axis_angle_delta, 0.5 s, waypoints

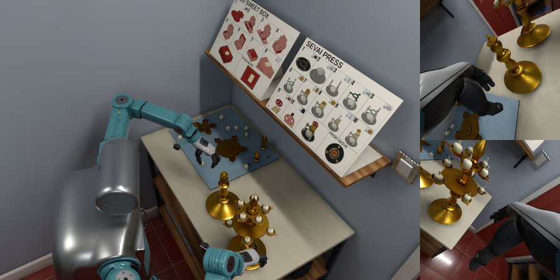R 454 -233 272, 0 0 -100, 95 30 0, 96, tips 15 -12 123, 21 106 124, 4 106 125. L 454 316 173, 0 0 -100, -88 47 0, 42, tips 15 -18 125, 23 -75 126, 6 -75 125. Base. Camera 244 -689 1347, 15 69 -71, 97 -23 -1

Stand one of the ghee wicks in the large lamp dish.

right position: 0.0 0.0 0.0
left position: 0.4 13.7 -10.1; rotation: 0.00 -0.01 -1.00 16.9; gripper: 3.7; thumb: 0.0 -0.2 0.0; index: 0.0 0.2 0.0; middle: 0.0 0.2 0.0
